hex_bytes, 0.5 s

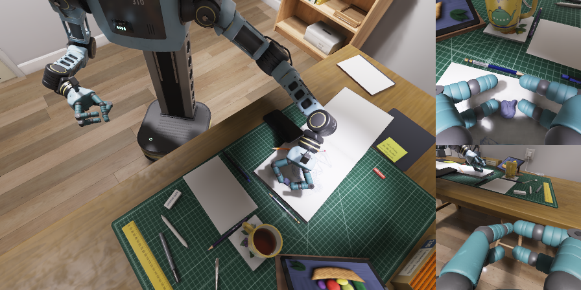R -350 590 423, 78 23 -58, -56 -13 -82, 0, tips 1 0 132, 19 13 106, -19 12 106, -19 -12 106. L 224 641 213, -43 59 -68, -85 0 53, 23, tips 19 20 109, 19 -20 109, -19 -20 109, -19 20 109. Camera 675, 3 87 49, 100 -3 0

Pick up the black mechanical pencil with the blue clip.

800800800800800800FFF80080080080080080080080080080080080093891371A70F7659E5CD580080080080080D7FA8008107FC8007F37FA
